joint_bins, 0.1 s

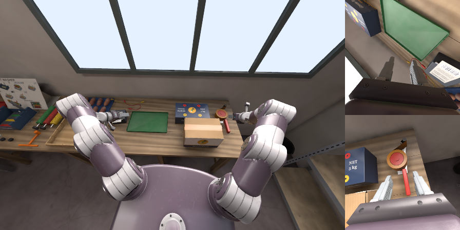R joints 28 57 11 81 -80 -19 -126, 611 -392 184, 62 5 -78, 7 -100 0, 56. L joints 50 58 9 86 -106 -51 86, 489 443 199, 63 -41 -66, -8 81 -58, 44. Torso joints 837. Base. Head 8 53. Camera 17 11 905, 60 8 -80, 14 -99 0

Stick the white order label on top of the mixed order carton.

128 128 128 128 128 128 128 151 135 136 126 122 129 123 145 112 128 128 128 128 128 128
